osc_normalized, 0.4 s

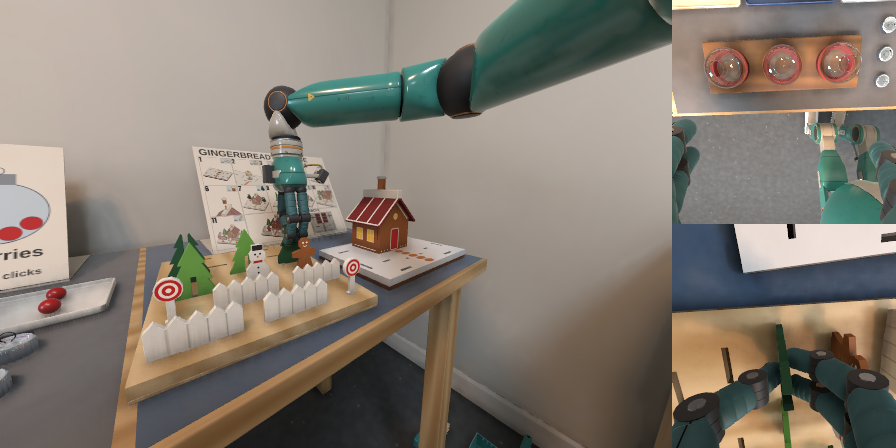R 566 -220 68, -6 1 -100, -100 2 6, 0, tips 0 -8 145, 12 8 146, -12 8 146. L 355 323 296, 0 0 -100, 0 -100 0, 126, tips 0 75 145, 12 -74 147, -12 -74 147. Base. Head -34 10. Camera 168 -52 167, 81 -55 -18, -56 -83 0

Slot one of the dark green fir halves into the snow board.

[0.000, 0.001, 0.105, 0.000, 0.000, 0.000, 1.00, 0.000, 0.009, -0.006, 0.000, -0.006, -0.003, 0.000, -0.009, -0.004, 0.000, 0.000, 0.000, 0.000, 0.000, 0.000, -1.00, 0.000, 0.000, 0.000, 0.000, 0.000, 0.000, 0.000, 0.000, 0.000, 0.000, 0.000, 0.000, 0.000, 0.000]
